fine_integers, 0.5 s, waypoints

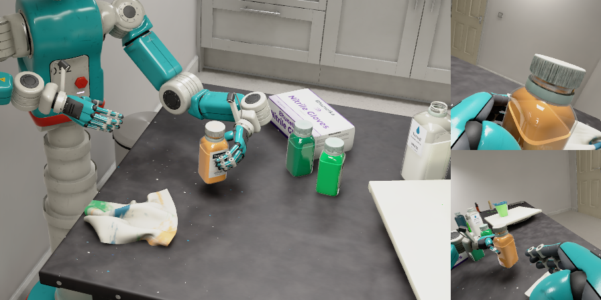R 310 9 190, -16 89 -42, 98 18 0, 63, tips 10 -8 81, 14 69 82, 3 70 83, -8 70 80, -19 69 68. L 437 183 109, -7 -95 -31, -100 8 0, 44, tips 11 -5 82, 13 -59 83, 2 -59 83, -8 -58 80, -19 -57 72. Camera 1472 -399 888, -72 43 -54, 49 87 3
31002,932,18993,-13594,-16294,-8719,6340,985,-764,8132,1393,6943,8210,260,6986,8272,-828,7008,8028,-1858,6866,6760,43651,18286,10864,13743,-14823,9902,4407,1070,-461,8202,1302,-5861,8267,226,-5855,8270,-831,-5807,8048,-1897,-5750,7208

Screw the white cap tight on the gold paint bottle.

33014,2354,18831,-10216,-17979,-6540,6340,982,-761,8133,1394,6941,8211,259,6984,8273,-830,7005,8029,-1859,6863,6762,37151,14607,10889,8761,-17334,6330,2911,1250,-4556,6604,1314,-3455,7869,247,-4513,7988,-731,-5107,7948,-1809,-5442,7255
